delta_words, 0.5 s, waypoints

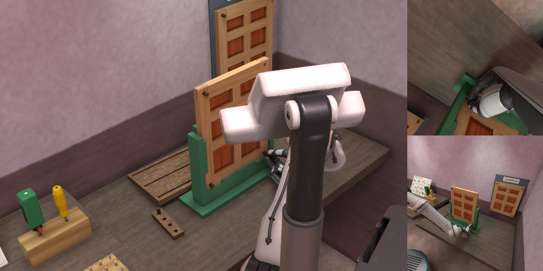R 186 1042 1429, -66 4 75, 3 100 -3, 0, tips 21 57 176, 33 78 178, 9 77 178, -15 61 79, -31 60 72. Base. Camera 1133, -3 55 83, 100 5 0

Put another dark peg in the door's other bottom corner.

R left 5 away 4t500506498i499495498m500498499r500500500l501499500 B500500500
